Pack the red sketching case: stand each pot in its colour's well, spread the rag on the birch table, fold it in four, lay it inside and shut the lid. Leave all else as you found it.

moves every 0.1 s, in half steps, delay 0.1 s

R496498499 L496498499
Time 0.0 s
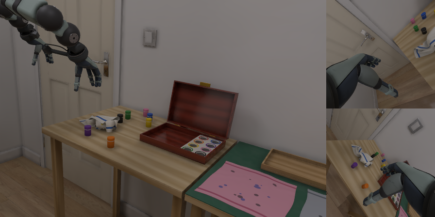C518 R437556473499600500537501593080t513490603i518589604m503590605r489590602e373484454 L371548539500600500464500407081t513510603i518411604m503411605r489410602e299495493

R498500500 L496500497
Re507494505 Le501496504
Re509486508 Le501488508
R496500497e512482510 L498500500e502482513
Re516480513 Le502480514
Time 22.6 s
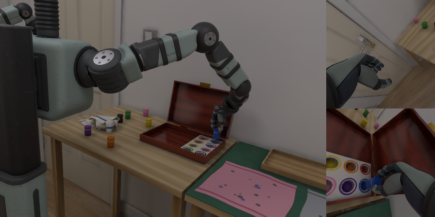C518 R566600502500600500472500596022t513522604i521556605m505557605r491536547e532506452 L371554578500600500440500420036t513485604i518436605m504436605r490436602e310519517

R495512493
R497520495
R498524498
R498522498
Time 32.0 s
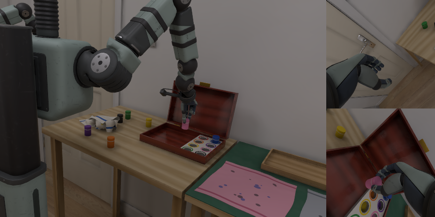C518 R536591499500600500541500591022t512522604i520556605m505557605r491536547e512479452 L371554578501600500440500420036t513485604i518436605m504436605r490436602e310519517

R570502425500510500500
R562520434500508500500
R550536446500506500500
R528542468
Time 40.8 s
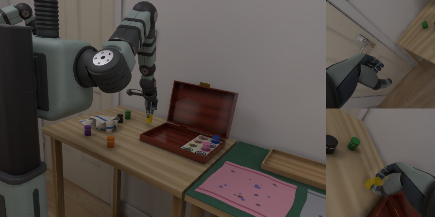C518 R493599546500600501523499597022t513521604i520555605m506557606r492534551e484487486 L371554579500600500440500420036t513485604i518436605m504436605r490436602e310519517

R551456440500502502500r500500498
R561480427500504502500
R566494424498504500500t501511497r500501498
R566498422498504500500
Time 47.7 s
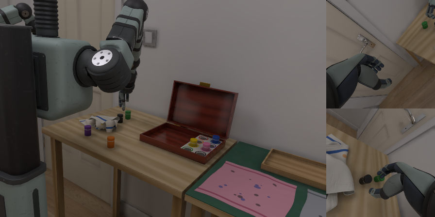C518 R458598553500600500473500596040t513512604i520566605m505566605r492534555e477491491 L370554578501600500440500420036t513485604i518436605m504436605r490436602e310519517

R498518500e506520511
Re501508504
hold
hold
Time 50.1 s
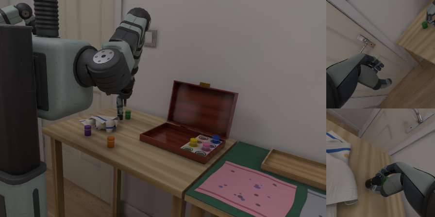C518 R458601554500600500472500596022t513521604i520556605m505555605r492534551e479494493 L371554579500600500440500420036t513485604i518436605m504436605r490436602e310519517

R531434475500516500500
R540462468500530500500t500513497r500501498
R551482462500534500500
R558494457500536500500
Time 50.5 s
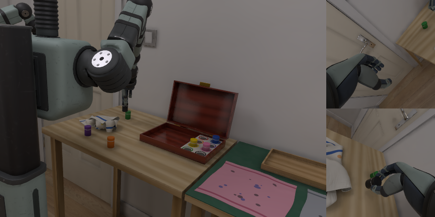C518 R464591549500600500486500599022t513521604i520556605m505555605r492535549e480485487 L371554578501600500440500420036t513485604i518436605m504436605r490436602e310519517

R563498454502536500500r500501498
R563498452502536500500
R563498452500536500500
R563498454500534498500
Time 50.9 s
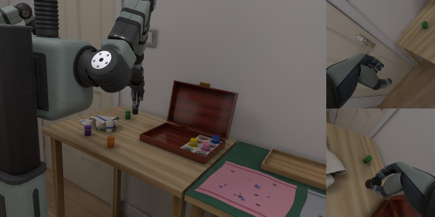C518 R478591539499600501514499599022t512521604i520555605m505555605r492536547e483481482 L371554578500600500440500420036t513485604i518436605m504436605r490436602e310519517

R561498454500534498500
R561500454500536500500
R561500454500536500500
R563498452500536500500
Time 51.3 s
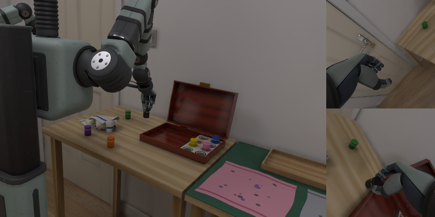C518 R493591528500600500544500590022t512521604i520555605m505555605r492536547e485478478 L371554578501600500440500420036t513485604i518436605m504436605r490436602e310519517

R563498452500536500500
R561498454500536500500
R561498454500536500500
R561500452500534500500
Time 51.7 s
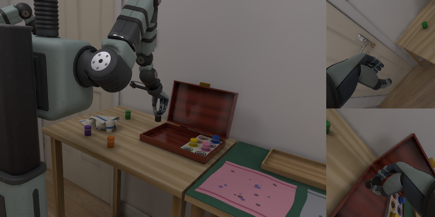C518 R507591518500600500567500574022t512521604i520555605m505555605r492536547e488477475 L371554578500600500440500420036t513485604i518436605m504436605r490436602e310519517

R561500452500534500500
R558498449500536500500
R556498447500536500500
R554500446500536500500
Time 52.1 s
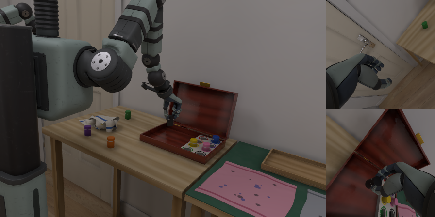C518 R520591507499600500584500554022t512521604i520555605m505555605r492536547e492477473 L371554578500600500440500420036t513485604i518436605m504436605r490436602e310519517

R550500444500536500500t502514497
R549498442500536500500
R547498439500536498500
R546500437500536500500
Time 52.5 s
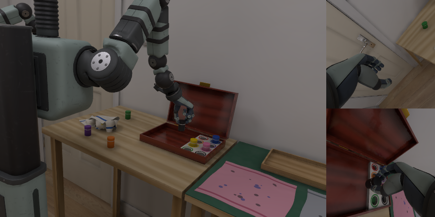C518 R529591496499600500595500532022t513521604i520556605m505555605r492536547e494477471 L371554578500600500440500420036t513485604i518436605m504436605r490436602e309519517

R544500435500534500500
R542500434500534500500
R540502436500536500500
R537506441500536500500
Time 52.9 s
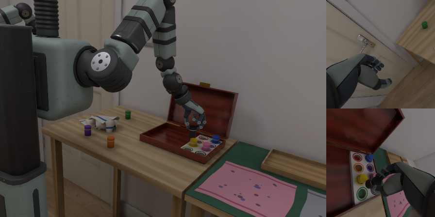C518 R539591482499600500600501505022t513521604i520556605m505555605r492536547e499477468 L371554578500600500440500420036t513485604i518436605m504436605r490436602e309519517

R531522451500528500500
R525536462500520500500
R516540476
R506536489500504500500
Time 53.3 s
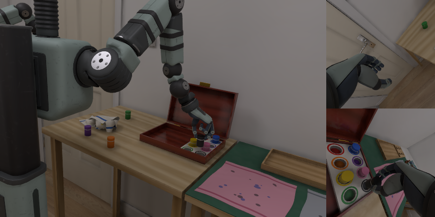C518 R545598472499600500599501485022t513521604i520556605m505555605r492536547e506483469 L371554578500600500440500420036t513485604i518436605m504436605r490436602e310519517

R501520496
hold
hold
hold
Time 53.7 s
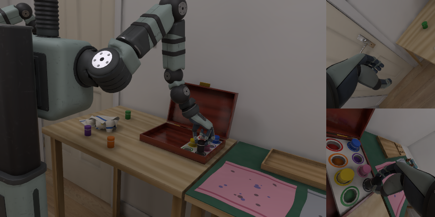C518 R545601472500600500599500485022t513521604i520556605m505555605r492536547e508486471 L371554578500600500440500420036t513485604i518436605m504436605r490436602e309519517

R500500498
hold
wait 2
R501500494t500514496i500493498m500494498
R504502490
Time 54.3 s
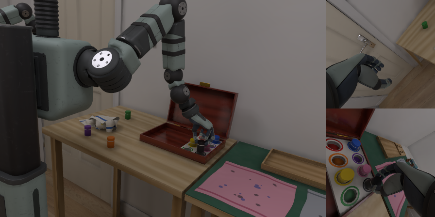C518 R545601472500600500599500485022t513521604i520556605m505555605r492536547e508486471 L371554578500600500440500420036t513485604i518436605m504436605r490436602e309519517

R504508490
R501514494
R500518498
R500522500
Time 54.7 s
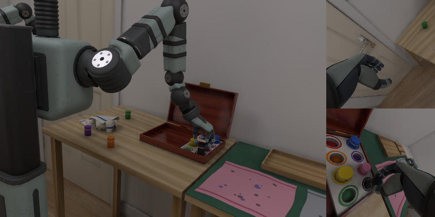C518 R546604471500600500599500485022t512521604i521555605m505555605r492536547e510488472 L371554578500600500440500420036t513485604i518436605m504436605r490436602e309519517

R500520498
R500516498
R500510498
R500506498
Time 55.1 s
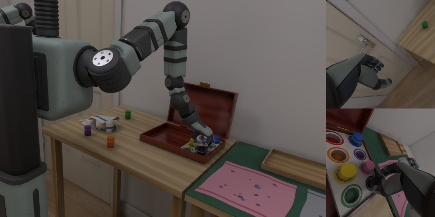C518 R546607471500600500599500485022t512521604i521555605m505555605r492536547e511492474 L371554578500600500440500420036t513485604i518436605m504436605r490436602e309519517

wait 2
R500502498t502510498i499495499m500495499
Rt501504500i500498500m500498500
Rt500499500i500501500m500501500
hold
R500500498t500499500i500501500
